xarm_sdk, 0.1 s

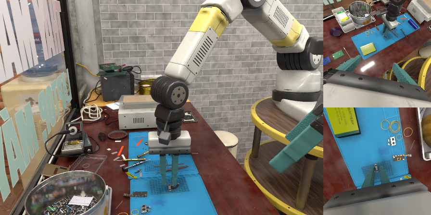R 615 101 786, 0 0 -100, 100 -7 0, 18. L 433 327 996, 35 -35 -87, -71 -71 0, 110. Camera 717 689 1221, -13 -93 -34, -99 14 -1
right.set_servo_cartesian([615.2, 101.5, 786.1, 179.9, -0.2, 85.9])
right.set_gripper_position(143)
left.set_servo_cartesian([433.4, 327.1, 995.7, -180.0, -29.9, -45.0])
left.set_gripper_position(850)

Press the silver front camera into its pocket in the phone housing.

right.set_servo_cartesian([612.5, 101.7, 785.0, 180.0, -0.1, 84.8])
left.set_servo_cartesian([433.5, 327.0, 995.7, -180.0, -29.9, -45.0])
